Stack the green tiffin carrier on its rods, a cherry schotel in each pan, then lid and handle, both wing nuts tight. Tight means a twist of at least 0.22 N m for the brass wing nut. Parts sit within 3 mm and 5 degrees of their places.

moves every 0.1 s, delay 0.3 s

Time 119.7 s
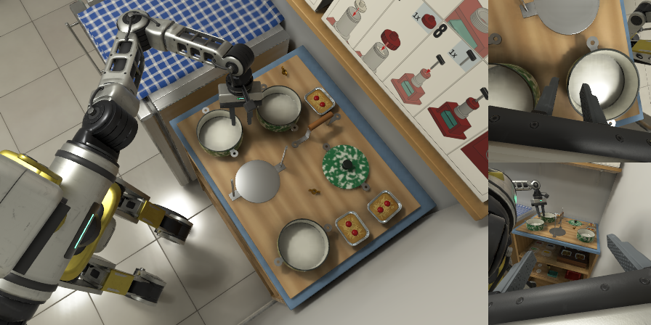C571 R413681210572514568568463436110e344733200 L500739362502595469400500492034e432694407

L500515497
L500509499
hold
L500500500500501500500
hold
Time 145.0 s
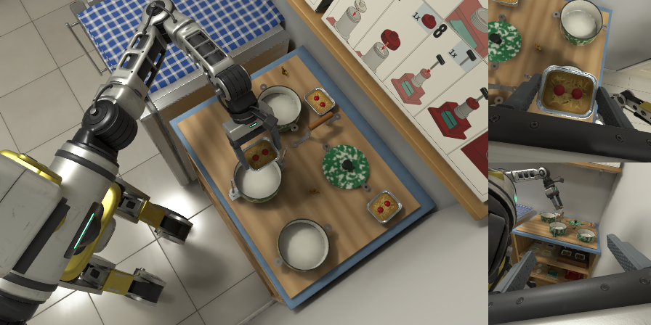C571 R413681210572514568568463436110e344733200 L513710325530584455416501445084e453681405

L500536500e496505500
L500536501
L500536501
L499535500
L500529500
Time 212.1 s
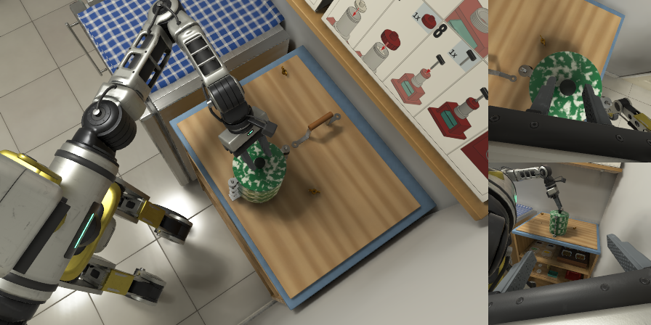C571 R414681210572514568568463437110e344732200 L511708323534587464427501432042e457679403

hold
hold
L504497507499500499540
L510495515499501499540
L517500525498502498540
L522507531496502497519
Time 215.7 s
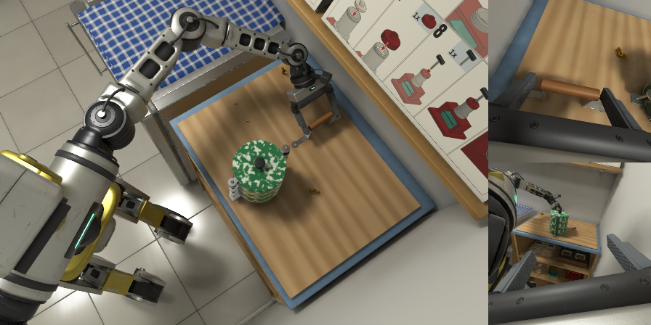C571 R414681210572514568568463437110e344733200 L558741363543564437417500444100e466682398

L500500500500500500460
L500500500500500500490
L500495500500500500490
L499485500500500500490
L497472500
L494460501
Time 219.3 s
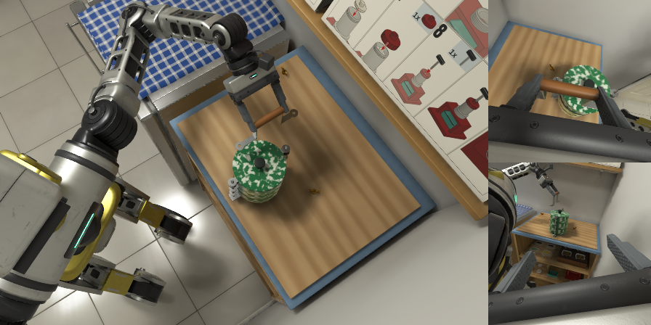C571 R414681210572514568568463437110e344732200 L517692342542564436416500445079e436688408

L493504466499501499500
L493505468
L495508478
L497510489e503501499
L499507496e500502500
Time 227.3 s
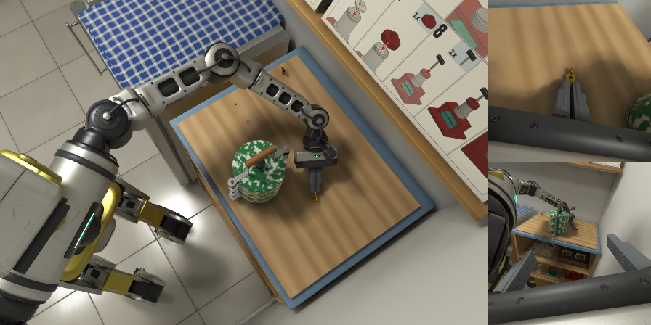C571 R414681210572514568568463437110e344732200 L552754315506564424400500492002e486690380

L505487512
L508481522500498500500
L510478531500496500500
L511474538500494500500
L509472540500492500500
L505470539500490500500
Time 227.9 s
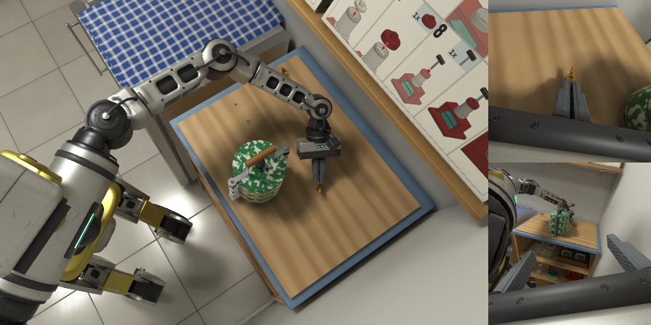C571 R414681210572514568568463437110e344732200 L555748322508564424400500490002e485688382

L500468537500489500500
L492464531500489500500
L483462522500489500500
L475464510500489500500
L468467499500489500500
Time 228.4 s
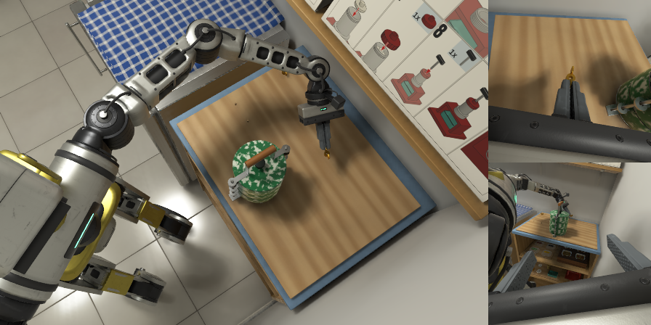C571 R414681210572514568568463437110e344732200 L557732343521564426404500473002e477683391

L465470488500490500500
L464474482500491501500
L466480478499492501500e471504510
Re500500500 L469484478499493500500e477505507
L476489482500496500500
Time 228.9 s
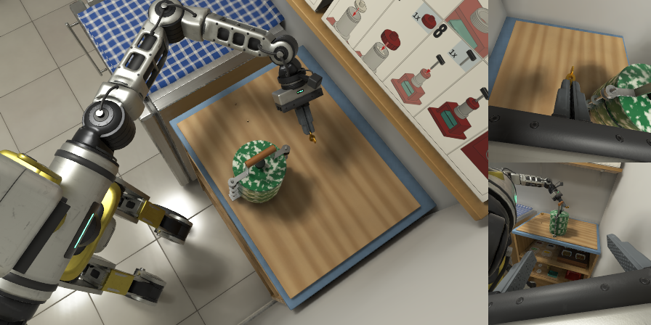C571 R413681211572514568568463437110e344732200 L542714344535565432411501454002e456680404

L484492487500498501500
L492498493499499501500
hold
L500500499500500500500
L500500500
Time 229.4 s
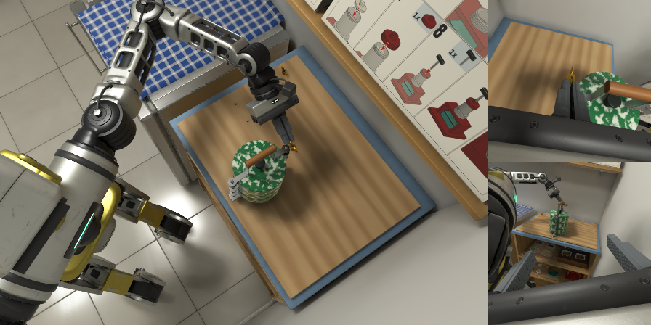C571 R414681210572514568568463437110e344732200 L529707335541565436416500446002e445681407

hold
hold
L499501503502500501500
L497502506503500502500
L495502508505499503500
L495503508505499503500
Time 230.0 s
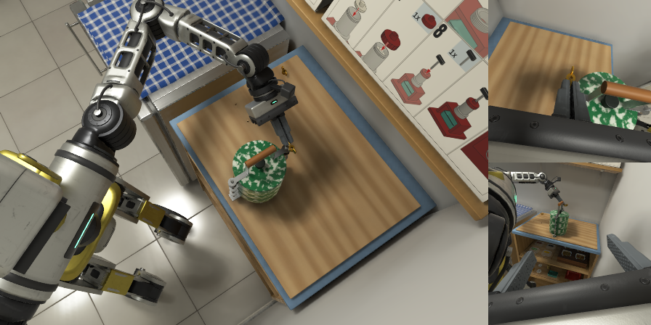C571 R414681210572514568568463437110e344732200 L529707334541565436416500446002e445681407

L496505505504500502500
L497507503
L498505501501500500500
L499502500
hold
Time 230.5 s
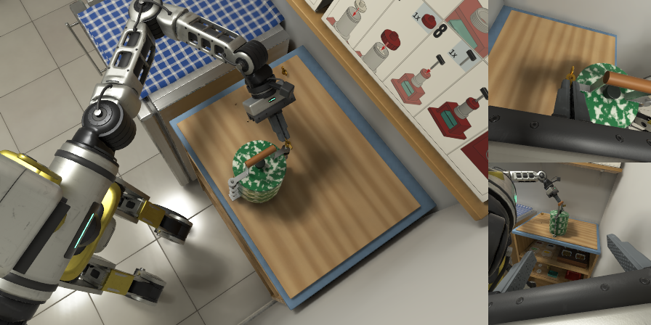C571 R414681210572514568568463437110e344732200 L527709338539571441416501445002e444681407

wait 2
L500501500500500501500
L501502499
L501503499
L500503500
L500504501
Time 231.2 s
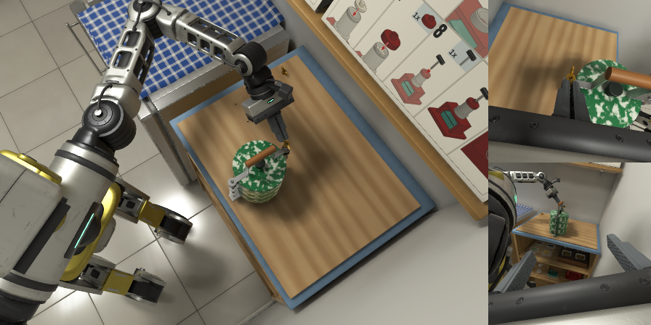C571 R414681210572514568568463437110e344732200 L526710338539572442416501445002e444681407

L500504501
L500504500
L499503500
hold
L500500500500501500500
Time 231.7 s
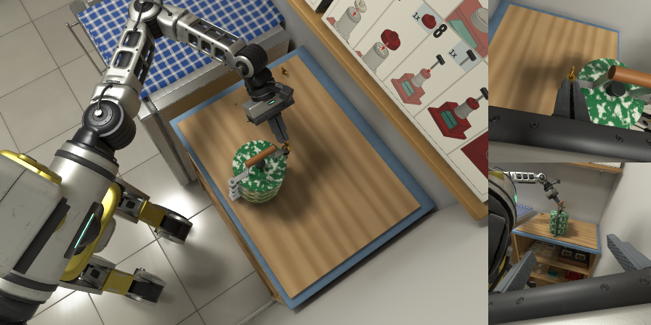C571 R414681210572514568568463437110e344732200 L526712338538572442416500445002e444680407

hold
hold
hold
L499501500500500500539
hold
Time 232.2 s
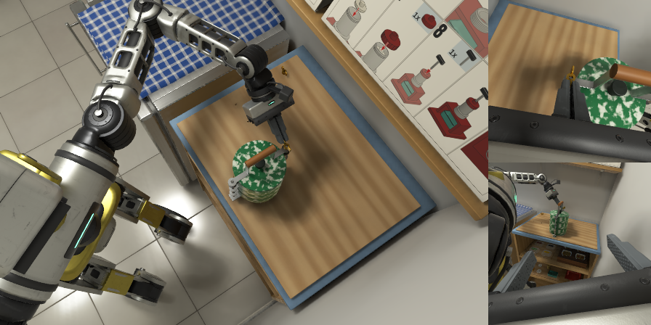C571 R414681210572514568568463437110e344732200 L526713338538572441416500446002e444680407

hold
hold
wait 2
L501499499504500503500
L502497497512500508500
L504498496518498512500
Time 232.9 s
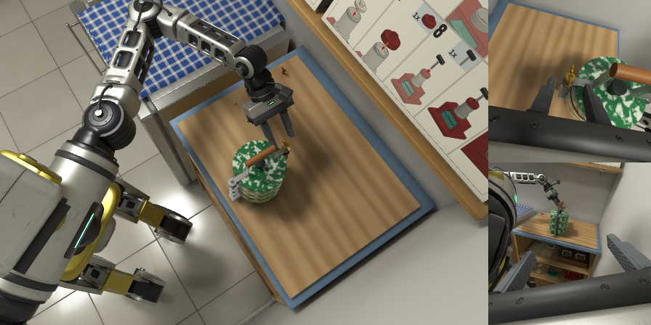C571 R414681210572514568568463437110e344733200 L526713338538572441416500446041e444680407

L504499495522494515500
L503500496523485518500
L503500496522475519500
L503501497519468520500e547490467
L503502497515464520500
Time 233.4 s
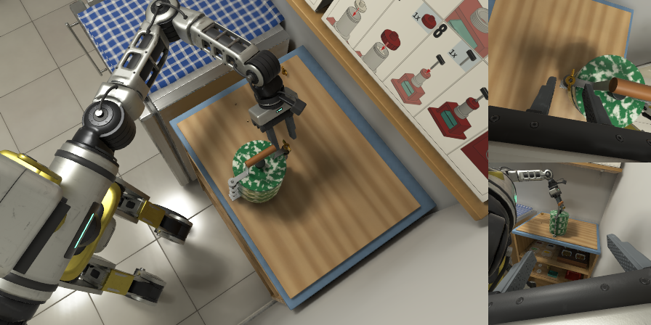C571 R414681210572514568568463437110e344733200 L527712337527588461418500443041e458679403

L502501499510461516500
L500501499504459509500
L500500500501458503500
L500499500500456500500
L500500500500455499500
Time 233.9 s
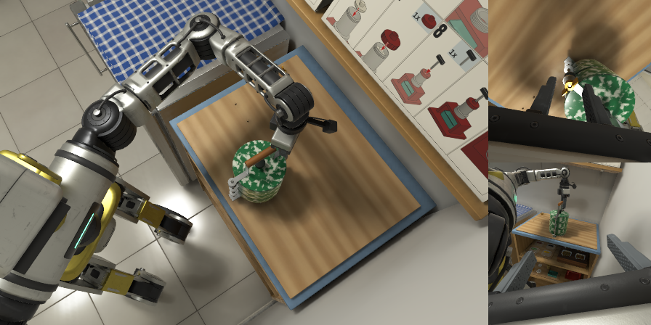C571 R414681210572514568568463437110e344732200 L529713335502600499463500407041e480675388

L500501500500455500500
L500501500500455500500e500498500
L500500500500456500500
L500500500500457500500
L500501500500457500500
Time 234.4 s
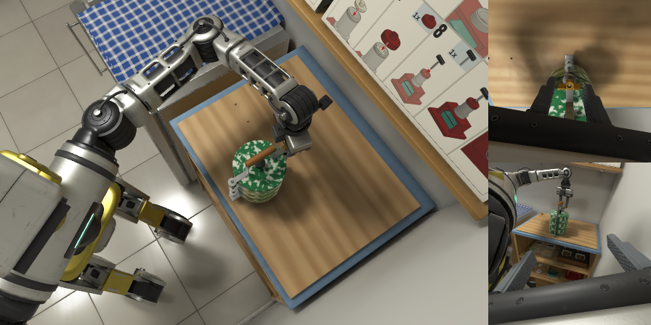C571 R414681210572514568568463437110e344732200 L529713335500600500542500409041e481675387

L500502500500459500500
L500502500500461500500
L500501500500464500500e499496500
L500501500500467500500
L500501500500476500500
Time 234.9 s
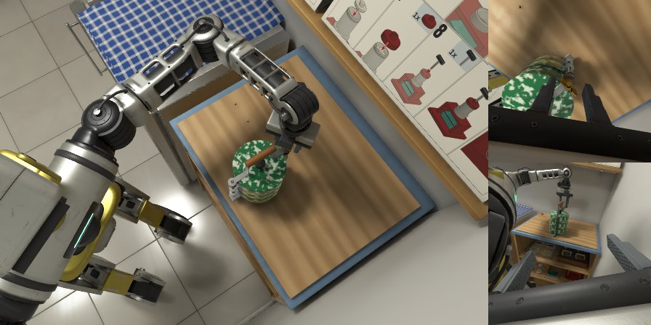C571 R414681210572514568568463437110e344732201 L529713335500600500596500473041e481675387

L500501500500488500500
hold
hold
L499500499500501500460
L499500499500500500460
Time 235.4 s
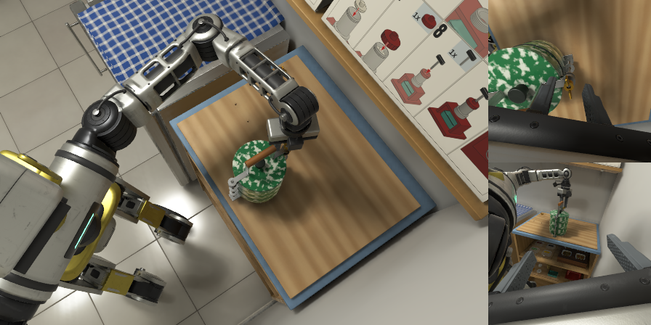C571 R414681210572515568568463437110e344733200 L529714335500600500599500515041e481674387

L499500499500500500460
L500500500500504500487
L500500500500522500500
L500500500500542500500
L500500500500552500500
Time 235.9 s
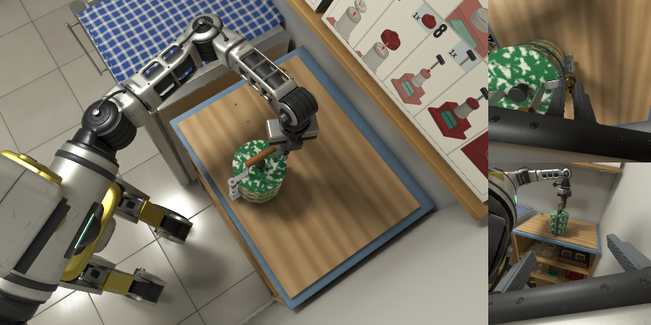C571 R414681210572514568568463437110e344733200 L528714335500600500599500515013e481674387

L500500500500553500500
L500500500500554500500
L500501500500554500500
L500501500500554500500e500499500
L500500500500554500500
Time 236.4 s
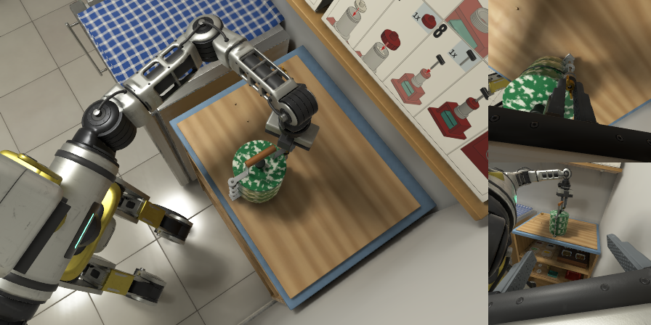C571 R414681210572514568568463437110e344733200 L528714335500600500585500448013e481675387

L500501500500554500500
L500501499500554500500
L500501499500554500500
L500501499500554500500
L500501499500554500500e500496499
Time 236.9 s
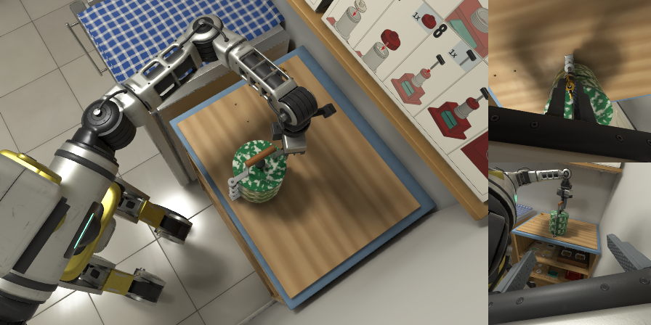C571 R414681210572514568568463437110e344732200 L528714335500600500502500400013e481675387

L500501499500554500500
L500501499500554500500
L500501499500554500500
L500501499500554500500
L500501499500554501500
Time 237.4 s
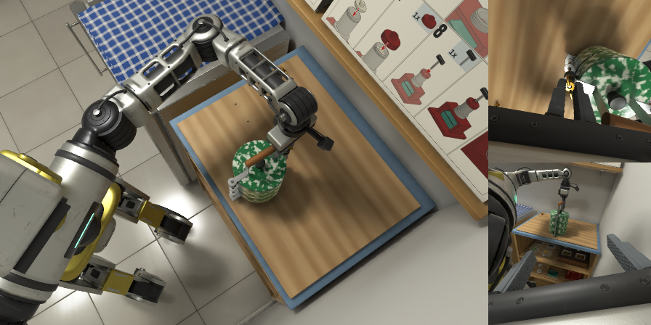C571 R413681211572515568568463437110e344733200 L528714335500600500418500443013e481675387

L500501499500554501500
L500501499500554500500
L500501499500554500500
L500501499500554500500e500499500
L500501499500554501500
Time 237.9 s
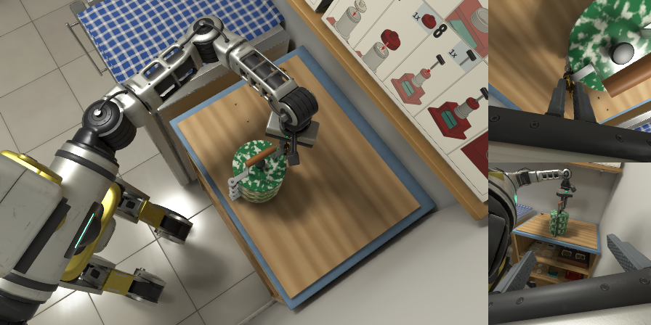C571 R414681210572514568568463437110e344733200 L528714335500600500407500538013e481676387

L500501499500554501500
L500501499500553500500
L500501499500554500500
L500501500500554500500e499499501
L500501500500550500500
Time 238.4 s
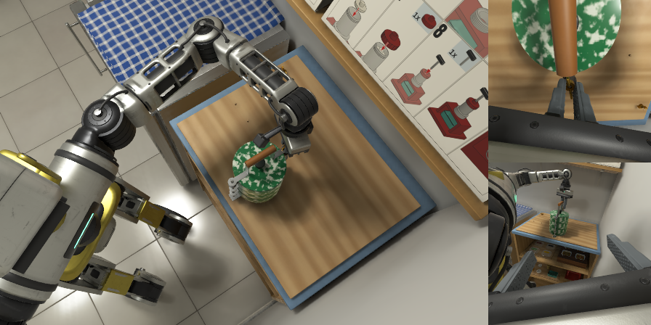C571 R413681210572514568568463437110e344732200 L528714335500600501481499598013e481676387

L500501500500532500500
hold
hold
hold
L500501500500500500528
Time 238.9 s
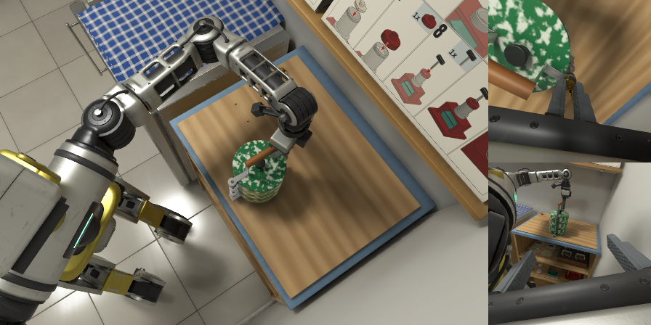C571 R413681210572514568568463437110e344732201 L528714335500600500562500578013e481676387

hold
L500500500
hold
L500499500500487500500
L500500500500465500500
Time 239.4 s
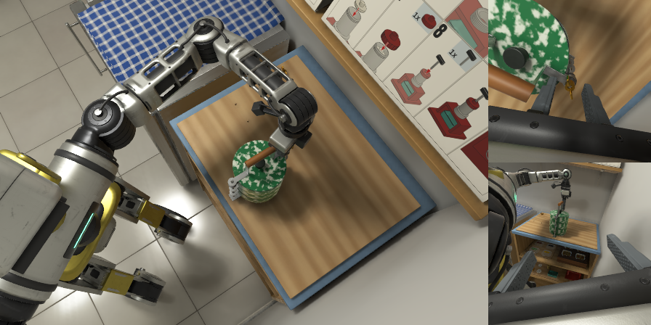C571 R414681210572514568568463437110e344732201 L528715335500600500564500577041e481676387

L500500500500450500500
L500500500500445500500
L500500500500444500500e499496500
L500500500500443500500
L500499500500443500500
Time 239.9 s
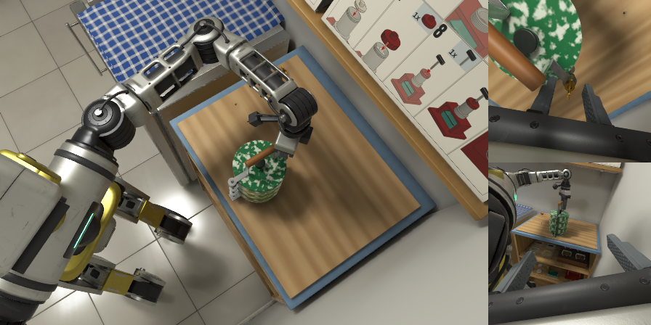C571 R414681210572514568568463437110e344732201 L528714335500600500525499597041e481676387

L500500500500444500500
L500501500500444500500
L500500500500444499500
L500500500500444499500
L500500500500444500500e499498501
